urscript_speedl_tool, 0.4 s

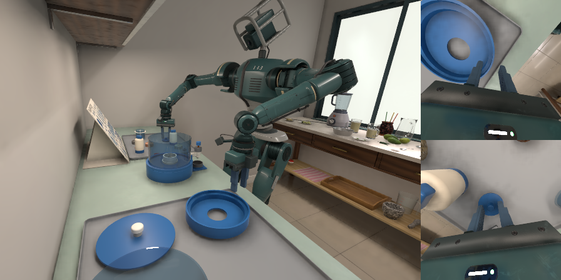R -270 376 1285, 0 100 0, -100 0 -3, 30. L 110 322 589, 0 100 0, 74 0 67, 36. Base. Camera 407, 2 28 96, 100 -6 0

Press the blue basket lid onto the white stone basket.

speedl(in_tool([0.000, 0.001, 0.014, 0.00, 0.00, 0.00]), a=5) # right
rq_move(185) # right
speedl(in_tool([0.000, 0.000, 0.000, 0.00, 0.00, 0.00]), a=5) # left
rq_move(171) # left
set_base([0.000, 0.000, 0.000])
